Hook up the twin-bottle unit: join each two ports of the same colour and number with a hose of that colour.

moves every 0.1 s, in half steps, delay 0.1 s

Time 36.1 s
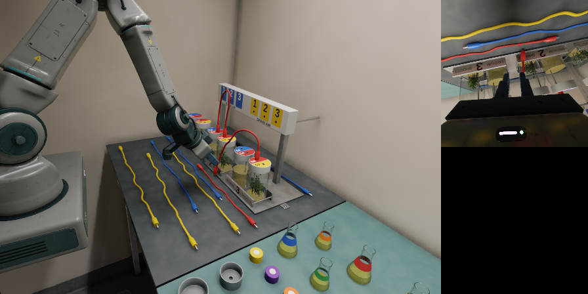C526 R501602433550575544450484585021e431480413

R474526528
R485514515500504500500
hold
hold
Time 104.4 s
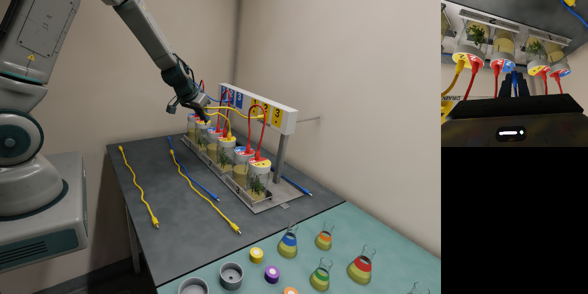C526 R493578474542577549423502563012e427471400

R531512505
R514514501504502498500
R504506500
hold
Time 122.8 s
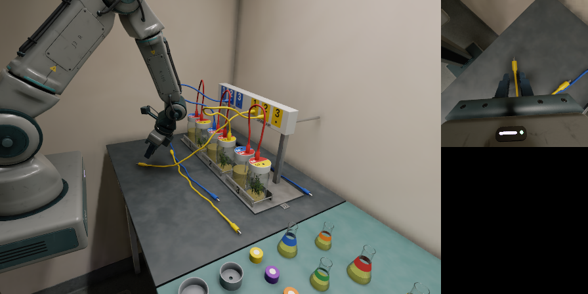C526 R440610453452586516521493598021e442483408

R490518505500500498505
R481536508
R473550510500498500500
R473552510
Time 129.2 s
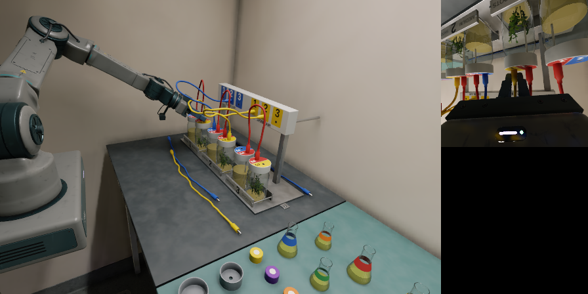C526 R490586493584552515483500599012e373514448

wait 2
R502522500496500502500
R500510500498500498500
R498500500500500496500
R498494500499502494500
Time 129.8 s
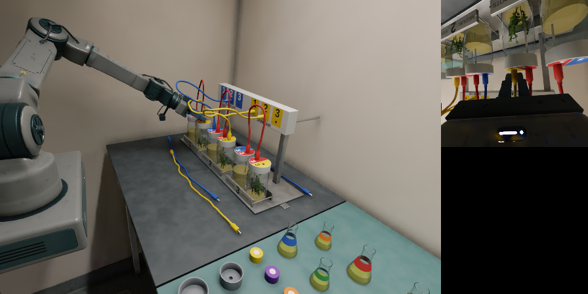C526 R490586493585551515483500598012e372515448

hold
R500492500
hold
hold
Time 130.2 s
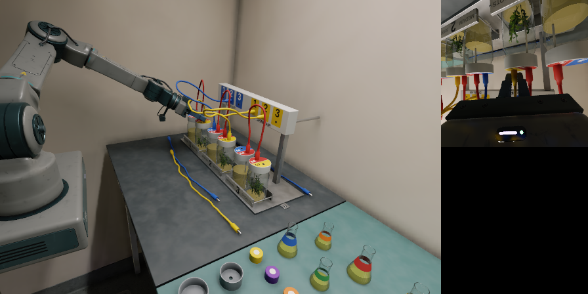C526 R490586493586550514484501599012e371516449

R500496500500500498510
R500500500500500500509
hold
hold
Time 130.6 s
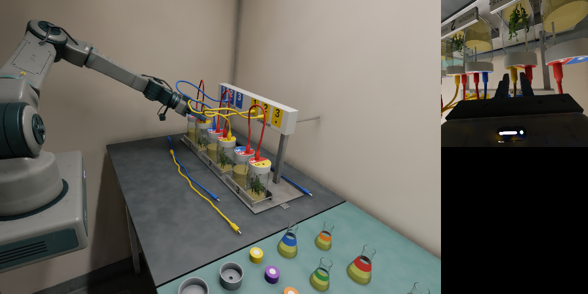C526 R490585493586550513484501599022e371516449

hold
hold
hold
hold
R482498496
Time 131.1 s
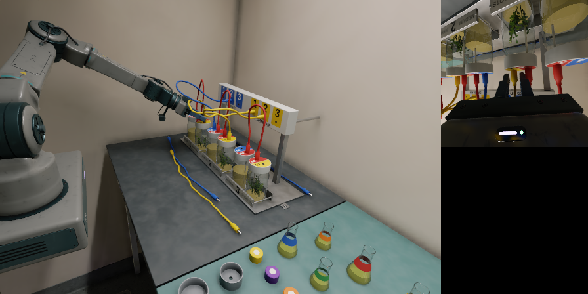C526 R490586493586550514484501599021e371516449

R461494489
R442490477502504504500
R436490460505508510500
R442496431506516518500
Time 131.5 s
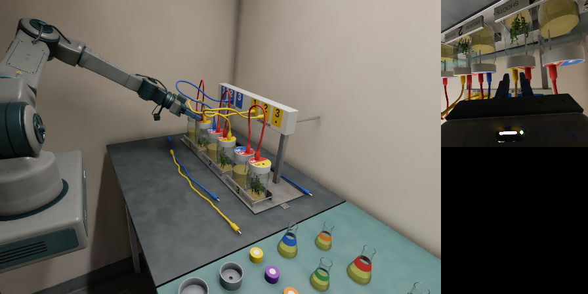C526 R482584490585551513485500599021e363512444

R449502406508522523500
R466512391508524527500
R481520383510524527500
R497526382512526527500
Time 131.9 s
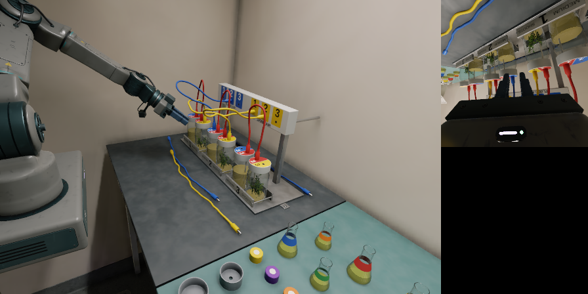C526 R473585474578562506498494600021e362500436

R510528383514526527500
R522530386514526525500
R532532389514526525500
R541532394516526525500
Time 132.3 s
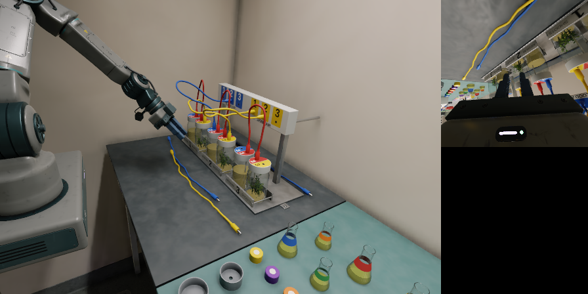C526 R474590450566575500517486597021e374487429

R547528399518524522500
R550526407518522520500
R549522417516520519500
R548518429516518517500
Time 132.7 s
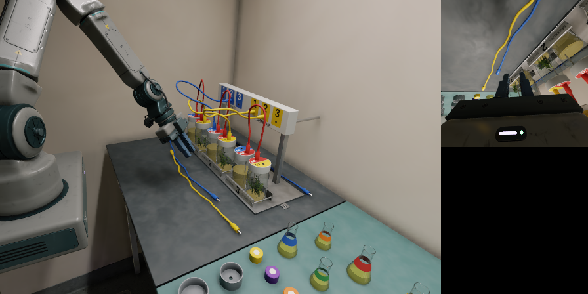C526 R483597430553585499536479591021e399477422

R545514440516516517500
R545512446515514515500
R545510448513514513500
R546506452513514513500
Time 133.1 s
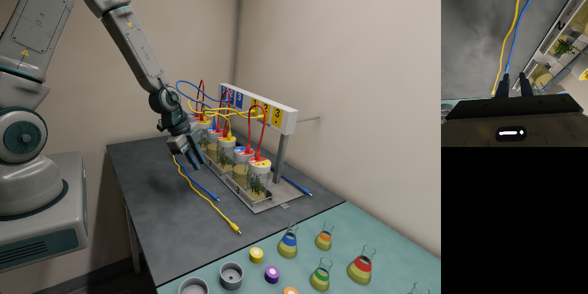C526 R492600417543590503549474583021e422472407

R546504456513514513500
R548504455513514513500
R552502453515514515500
R558498453515514515500e562512406
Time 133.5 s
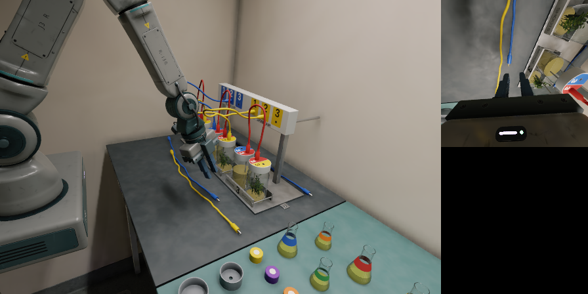C526 R503601407535593508560471575021e440472385

R566494450517514514500e554516413
R576492451520516518500e555524415
R590484448522518520500
R597476445522518520500
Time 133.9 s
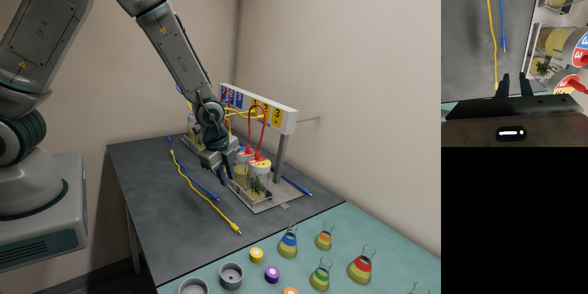C526 R518599398525595516571471564021e452477368

R600468451522518518500
R601462459518516516500
R601458461515512515500
R591458466511510511500
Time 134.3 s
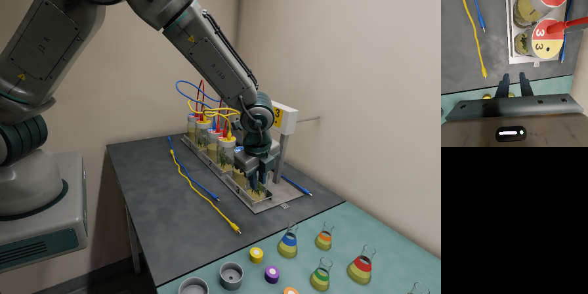C526 R536593389516595526581472552021e459483359

R580460471509508509500
R564466480505506506500
R551474483502504504500
R529484491
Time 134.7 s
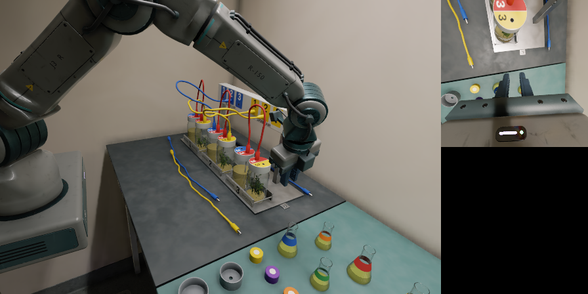C526 R552585383510594532585475546021e468492356

hold
hold
hold
B501500501
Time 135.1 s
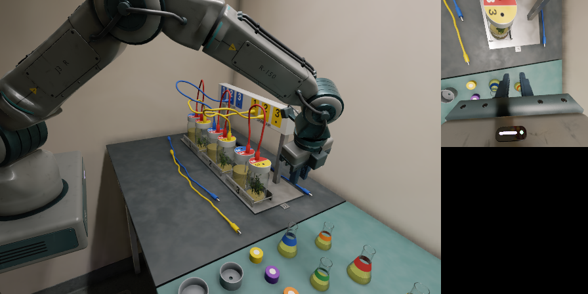C526 R556583382510594532586476545021e470494356

B509500509
B523501525
R503502506 B538502543
B546502551
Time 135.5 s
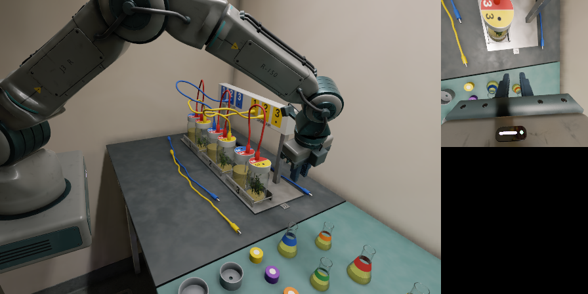C526 R558583387510594532585475547021e473494360

B542502545
B528501530
hold
R497496492
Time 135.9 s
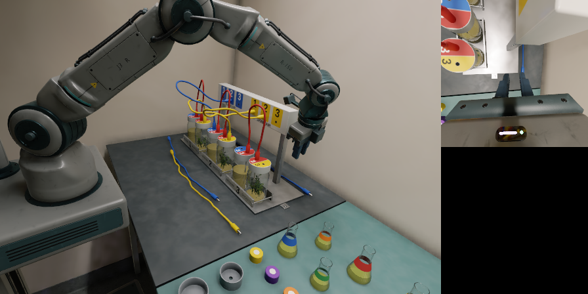C526 R568584421505594533578476558021e486494381

hold
hold
hold
hold
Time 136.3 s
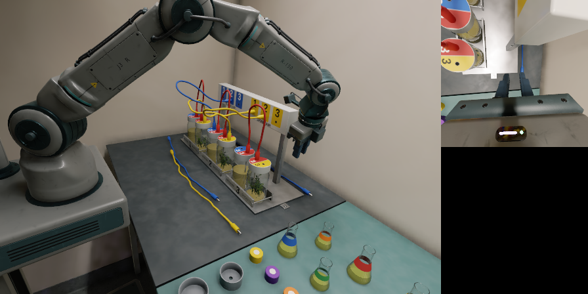C526 R567583419505594533578476557021e486494380

hold
hold
R510510497502500502500 B500500500
R522524496505502506500
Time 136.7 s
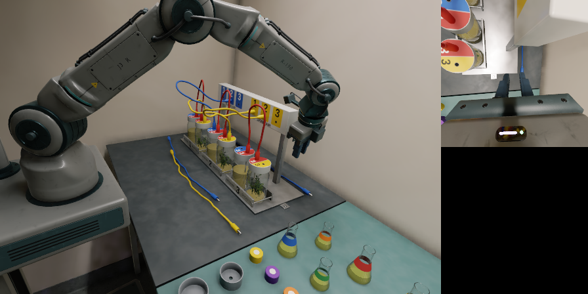C526 R567583419505594533578476557021e486494380

R534540495507504511500
R538552501509504515500
R543564506505506514500
R545572510499508512500
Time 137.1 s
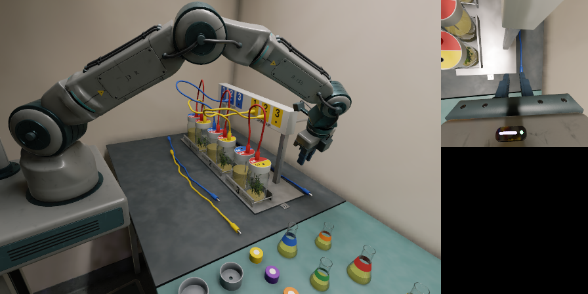C526 R573590418499593537581479555021e493505379

R539570513495508507500
R533562513492506503500
R525546512494504501500
R519536508
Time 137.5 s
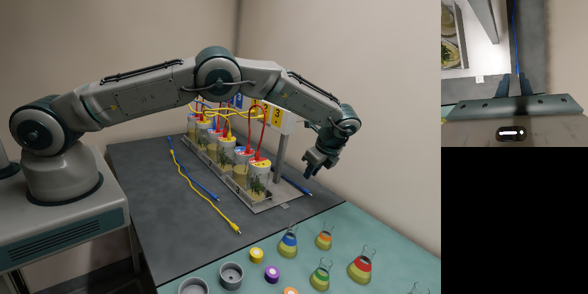C526 R581604420496594535585485551021e501524384

R510520503498502500500
hold
hold
hold
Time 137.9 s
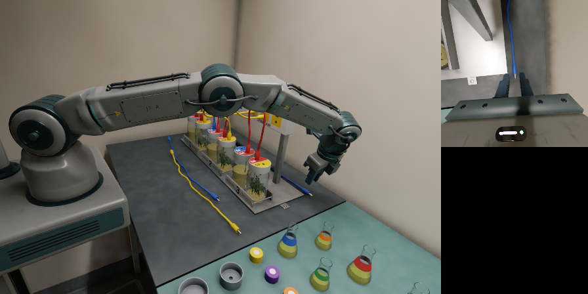C526 R584609421495594533585486550021e503531386

R501518506
R501538512
R500556518
R500556520502500500500
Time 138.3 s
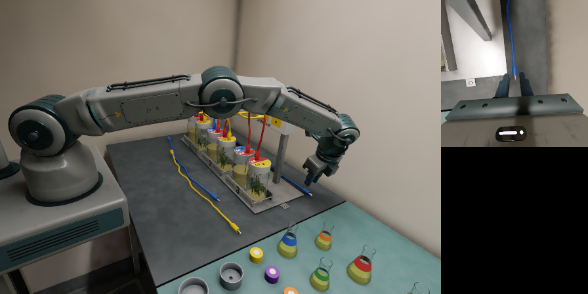C526 R584612422495594533585486550021e504533387

R497548516
R497534512
R499516506
hold
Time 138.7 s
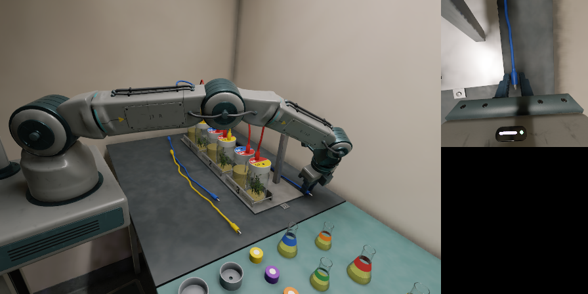C526 R584622426495594534585486550021e505540389

hold
R500502500500500500479
hold
hold
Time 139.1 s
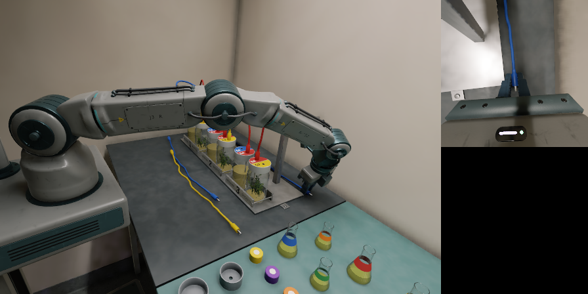C526 R584623426496594534585486550012e505540389

hold
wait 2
R498484496500502500500
R491468491498506500500
R478458476498514500500
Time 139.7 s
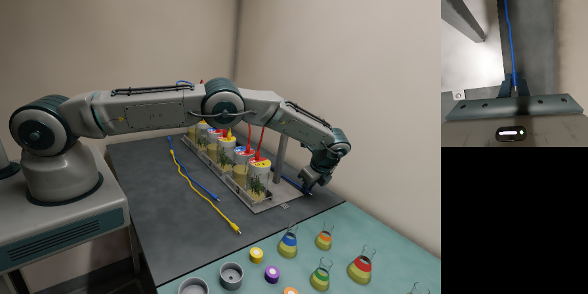C526 R583621426496594534586486549012e505539389

R458460460498522500500
R441462443498528498500
R426464434498532498500
R415470431500536500500
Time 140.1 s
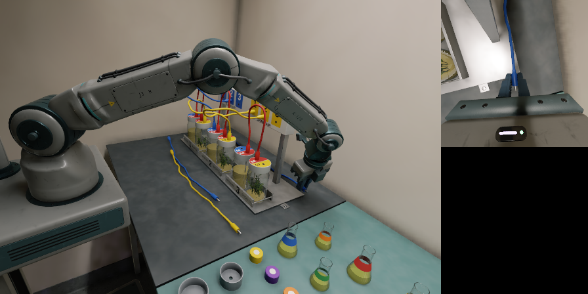C526 R574613417502594533593485535012e499518384

R412476432500538500500
R410482434500538502500
R406486438500538504500e441424465
R404490442500540504500e443434467
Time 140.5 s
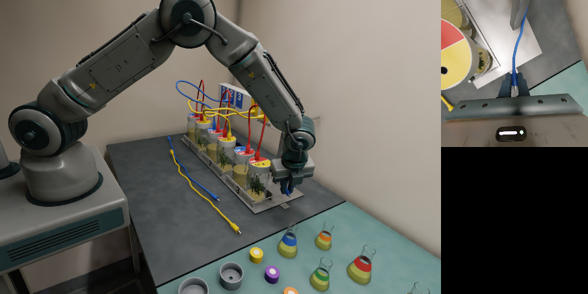C526 R557608403512594531598485509012e487496376

R405492446502542504500
R403494450503542506500
R402498455503542506500
R402500461503544508500
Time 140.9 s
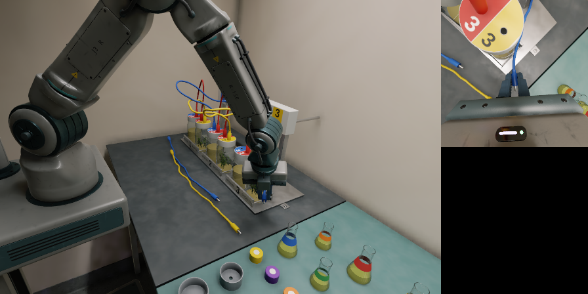C526 R537607392518594528597488479012e475483369

R400500465503544510500
R399500471503542510500
R397502475503538510500
R404500479501532508500
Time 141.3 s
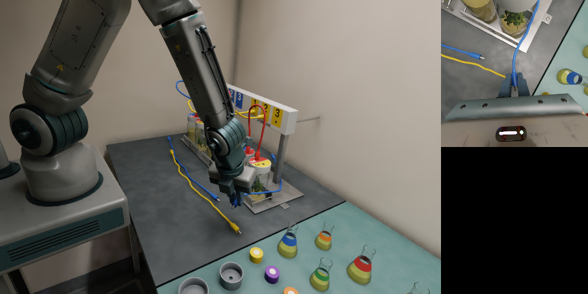C526 R517607385521595524586494450012e465475366

R414498484501526508500
R431496488501516506500
R445496491500508504500
R469498495500504502500
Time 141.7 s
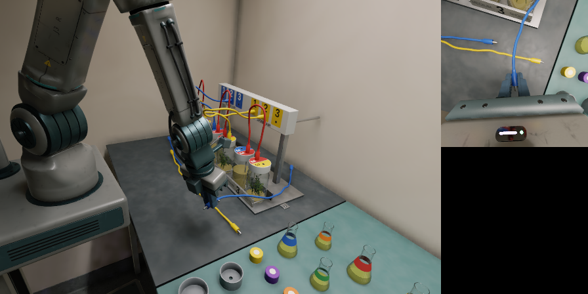C526 R499607382520596521577498436012e454470362

hold
hold
R500500500
hold
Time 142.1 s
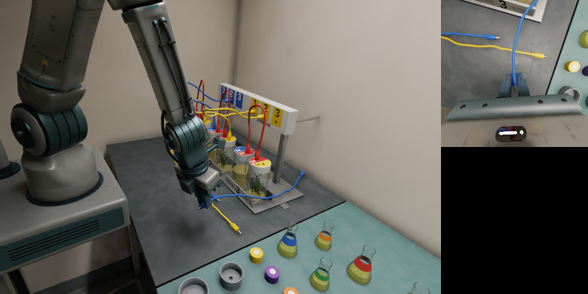C526 R498607381520596521577498436012e453469361

R500500500
hold
B499500499
B491500489
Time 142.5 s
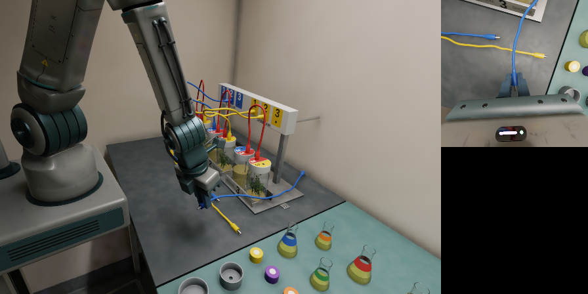C526 R498607381520596521577498436012e453469361

B477501474
R498498496 B467501462
R495496494502500498500 B468501465
B481500480
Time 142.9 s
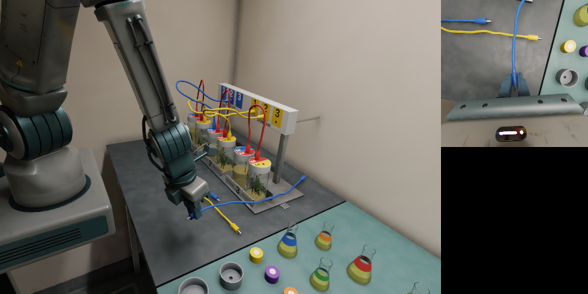C526 R491606368522596519572498430012e447469354

hold
hold
R502502504
hold
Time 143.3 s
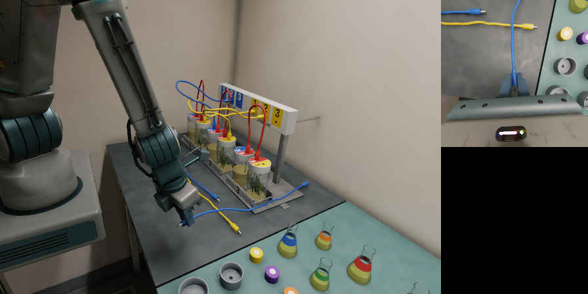C526 R488607365522596519570498429012e442469348

hold
hold
R492510499498506504500
R484522497497512508500
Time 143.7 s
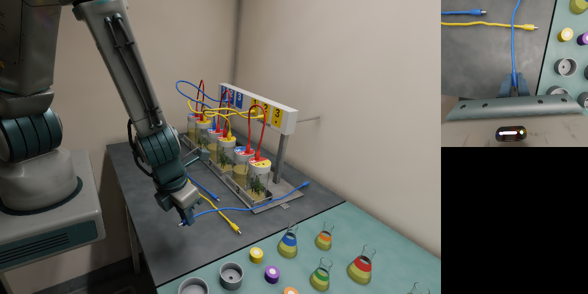C526 R488607365522596519569498428012e443470348

R478536496495518512500
R471544495491524517500
R469548495489526517500
R472546497487524515500
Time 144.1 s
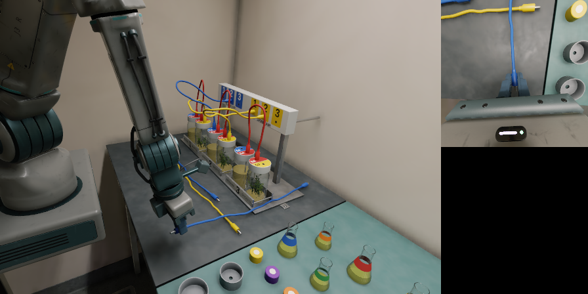C526 R483614364515598512559501419012e448472351

R482540498491516509500
R492532499496508504500
R498518498
hold
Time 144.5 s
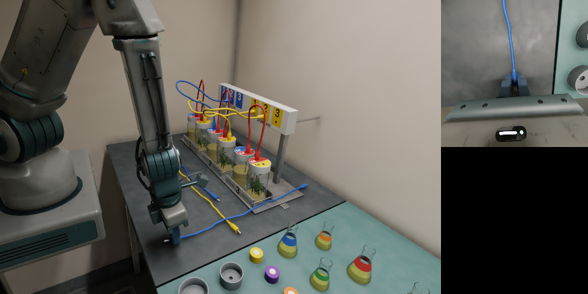C526 R480622364510599506551500414012e458478353

hold
R498500500
hold
hold
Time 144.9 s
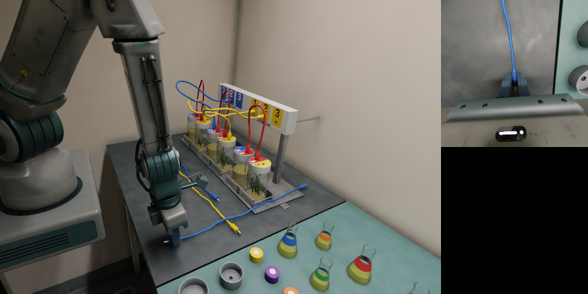C526 R480622364510599506551500414012e458478352

R500500500498500500514
hold
R500500500500500500500
hold
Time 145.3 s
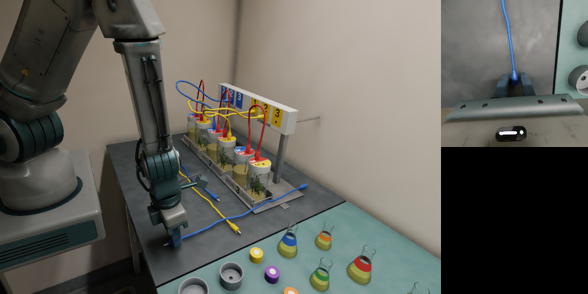C526 R480622364510599506551500414026e458478353

R500500500
hold
hold
hold
R496498498497498506500
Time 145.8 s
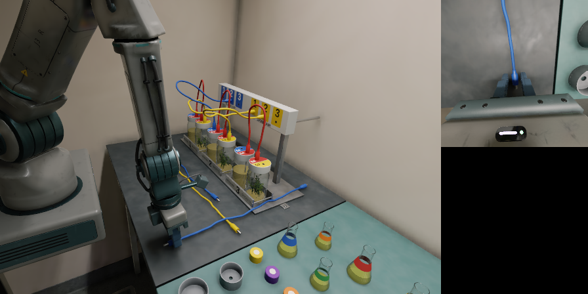C526 R480622364510599506551500414026e458478352

R498490498495498510500
R504480504493498513500
R506488503489500517500
R504502500486500521500
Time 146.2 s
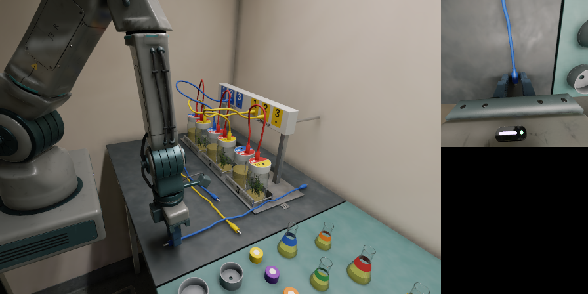C526 R480620364503600503552501414026e459477377

R502518498486498517500
R500528496493498509500
R498524496
hold
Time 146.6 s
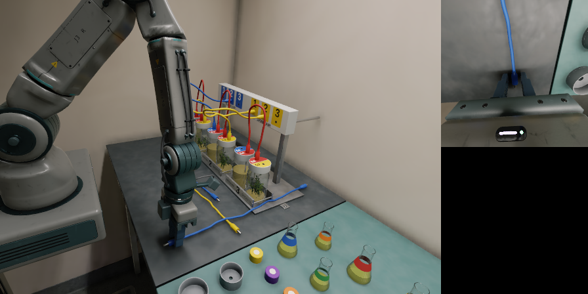C526 R480624364493600496552500415026e464483388

hold
hold
R500500500500500500474
hold
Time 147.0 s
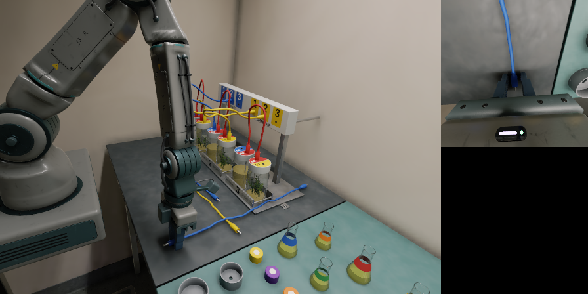C526 R480624364493600496552500415026e464483387

hold
hold
hold
hold
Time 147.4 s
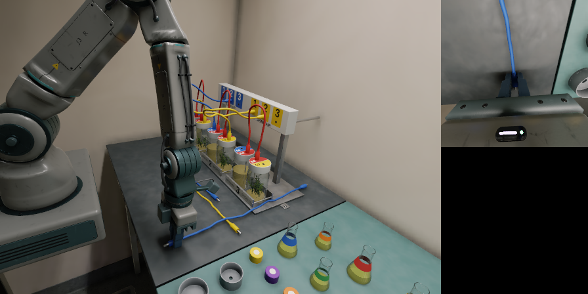C526 R480624364493600496552500415012e464483387

R500482500
R500460498500496500500
R498436498504488502500
R498418496508478501500e429446492
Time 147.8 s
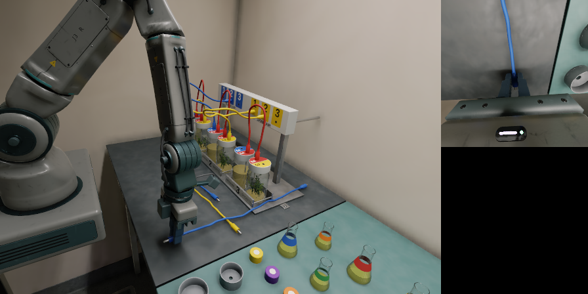C526 R480619363493600496554500416012e460481389

R495400494510468501500e409436474
R491386495512462501500
R490378495510458501500
R488374495510458499500
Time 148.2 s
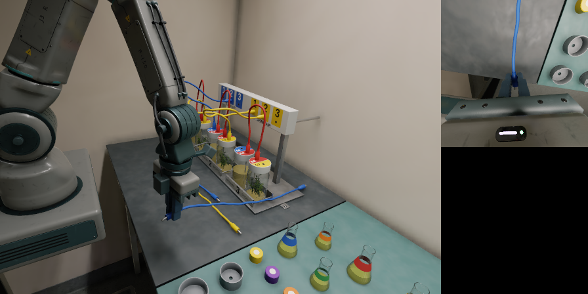C526 R479595363493600503575507434012e436465382

R485372493506458497500
R481372492504458498500
R483368493502458498500
R486370495498458496500
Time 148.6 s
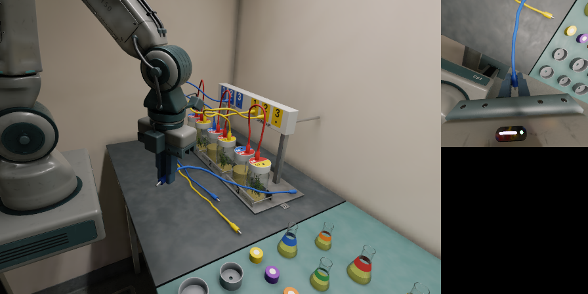C526 R476572361495600504589507455012e415459371

R486370497494458497500
R484370497491458495500
R486372501492458497500
R489378509492456497500
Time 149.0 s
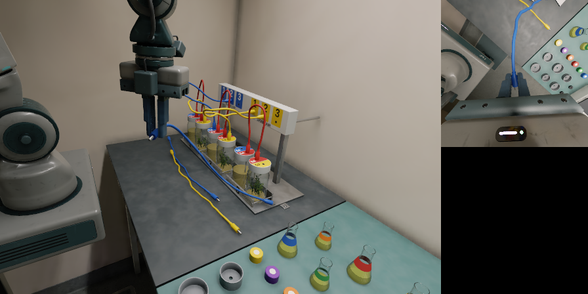C526 R473542360498600498599502487012e390460351

R494396525494450499500
R504418542496442500500
R513446557498436502500
R520470562500432502500
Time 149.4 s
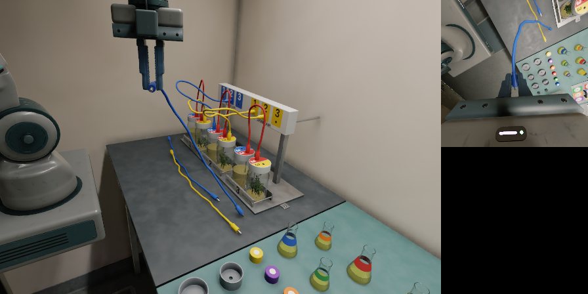C526 R473525367501600494597501525012e388461348

R522482564502432500500
R522484564502434500500e533496505
R522484566502434500500e535496509
R522484566502434500500
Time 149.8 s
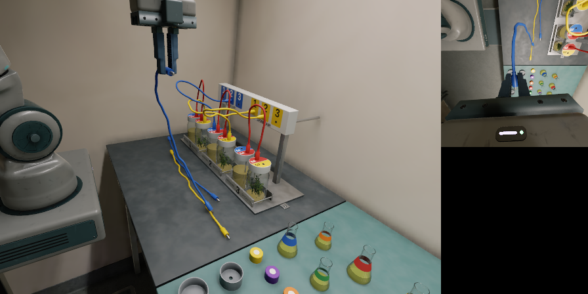C526 R476522378502600495578501563012e393460349

R522484564502434500500
R522484564502434500500
R520486562502432498500
R518486565502434498500
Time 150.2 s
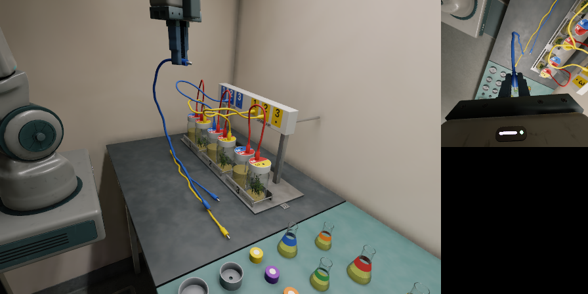C526 R481518393505600498535500594012e400459355

R507490574502436498500
R494498587502440500500
R473512603502450502500
R456526614503462506500
